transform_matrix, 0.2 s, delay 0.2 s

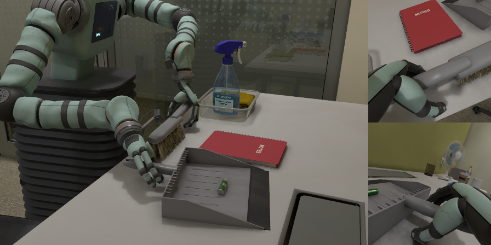R 469 -569 25, 60 -24 -76, 11 -92 38, 48, tips 12 6 105, 18 67 105, 3 67 106. L 438 -235 33, -43 -39 -81, -90 9 43, 42, tips 13 -12 104, 18 -67 105, 3 -67 105. Camera 667 -1238 418, -19 91 -36, 98 21 0
right matrix: 0.793 0.112 0.599 0.469 0.312 -0.919 -0.241 -0.569 0.523 0.379 -0.763 0.025; gripper: 0.048; thumb: 0.012 0.006 0.105; index: 0.018 0.067 0.105; middle: 0.003 0.067 0.106
left matrix: 0.101 -0.897 -0.430 0.438 -0.915 0.086 -0.394 -0.235 0.390 0.433 -0.813 0.033; gripper: 0.042; thumb: 0.013 -0.012 0.104; index: 0.018 -0.067 0.105; middle: 0.003 -0.067 0.105

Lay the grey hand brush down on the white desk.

right matrix: 0.795 0.115 0.595 0.468 0.315 -0.917 -0.244 -0.566 0.518 0.382 -0.766 0.027; gripper: 0.053; thumb: 0.005 0.002 0.102; index: 0.018 0.068 0.105
left matrix: 0.101 -0.897 -0.430 0.439 -0.915 0.085 -0.394 -0.236 0.390 0.433 -0.813 0.034; gripper: 0.043
